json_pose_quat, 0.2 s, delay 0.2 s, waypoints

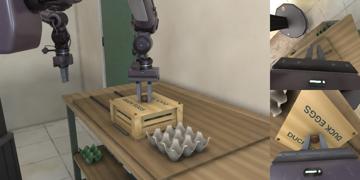R 194 -464 116, 0 0 -100, 8 100 0, 27. L 396 -40 136, 0 0 -100, 100 -4 0, 13. Base. Camera -712 -608 416, 94 19 -28, 19 -98 -3
{"right": {"position": [0.194, -0.464, 0.116], "rotation": [0.003, 0.042, 0.999, -0.002], "gripper": 0.027}, "left": {"position": [0.396, -0.040, 0.136], "rotation": [0.001, -0.722, -0.692, -0.002], "gripper": 0.013}, "base": [0.000, 0.000, 0.000]}

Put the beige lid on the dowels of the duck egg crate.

{"right": {"position": [0.194, -0.463, 0.115], "rotation": [0.003, 0.042, 0.999, -0.001], "gripper": 0.044}, "left": {"position": [0.396, -0.041, 0.136], "rotation": [0.001, -0.722, -0.692, -0.003]}}
